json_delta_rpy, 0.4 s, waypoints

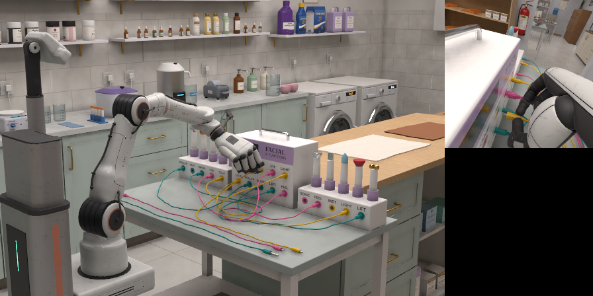R 715 -57 117, 40 -14 -91, -10 -99 11, 0, tips 25 51 155, 27 78 156, 9 64 89, -14 61 79, -31 59 72. Base. Camera -1011 -1597 746, 69 69 -22, 70 -71 0

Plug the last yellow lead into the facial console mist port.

{"arm": {"position": {"x": 10.3, "y": -0.1, "z": 0.7}, "thumb": {"thumb_x": 1.0, "thumb_y": 9.2, "thumb_z": -4.2}, "index": {"index_x": 1.1, "index_y": -7.5, "index_z": -3.9}, "middle": {"middle_x": 0.0, "middle_y": -0.6, "middle_z": 0.3}, "ring": {"ring_x": -0.2, "ring_y": 0.4, "ring_z": -0.4}, "little": {"little_x": 0.6, "little_y": -0.1, "little_z": 0.1}}, "base": {"forward": 0.1, "left": 0.0, "turn_left": 0.0}}
